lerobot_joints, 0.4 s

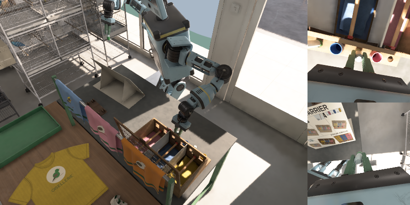R joints 138 67 -107 123 105 -82 20, 396 -283 364, 22 16 -96, 58 -82 0, 21. L joints 107 135 -119 117 71 -55 18, 122 626 86, 22 11 -97, 50 -87 1, 21. Torso joints 496. Base. Camera 514 1390 1242, -20 -67 -72, -96 29 0
{"right_j1.pos": 138.4, "right_j2.pos": 67.5, "right_j3.pos": -107.2, "right_j4.pos": 123.2, "right_j5.pos": 104.9, "right_j6.pos": -81.5, "right_j7.pos": 19.7, "right_grip.pos": 19, "left_j1.pos": 107.2, "left_j2.pos": 134.8, "left_j3.pos": -119.3, "left_j4.pos": 117.1, "left_j5.pos": 70.6, "left_j6.pos": -54.6, "left_j7.pos": 18.0, "left_grip.pos": 19, "t1.pos": 496.5, "forward.pos": 0.0, "left.pos": 0.0, "turn_left.pos": 0.0}

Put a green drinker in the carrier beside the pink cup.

{"right_j1.pos": 138.4, "right_j2.pos": 67.5, "right_j3.pos": -107.2, "right_j4.pos": 123.2, "right_j5.pos": 104.9, "right_j6.pos": -81.5, "right_j7.pos": 19.7, "right_grip.pos": 15, "left_j1.pos": 107.4, "left_j2.pos": 134.6, "left_j3.pos": -120.1, "left_j4.pos": 116.7, "left_j5.pos": 70.2, "left_j6.pos": -54.0, "left_j7.pos": 18.1, "left_grip.pos": 15, "t1.pos": 496.5, "forward.pos": 0.0, "left.pos": -0.1, "turn_left.pos": 0.0}
